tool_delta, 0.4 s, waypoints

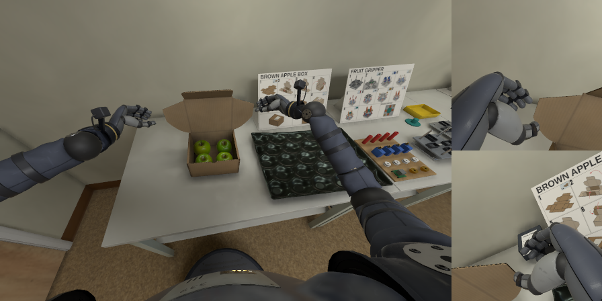R 146 381 571, -86 45 24, 27 0 96, 31, tips 15 24 125, 21 70 126, 4 70 125, -12 71 122, -28 73 109. L -280 347 447, 61 55 57, 51 28 -82, 31, tips 15 -24 124, 21 -70 126, 4 -70 126, -13 -71 122, -28 -72 109. Camera 608, 0 77 64, 100 0 0

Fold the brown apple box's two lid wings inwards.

R500500500500500500501t500500500i500500500m501500500r500500500l500500500 L472458532480514479499i500500500m500499500r500500500l500500500
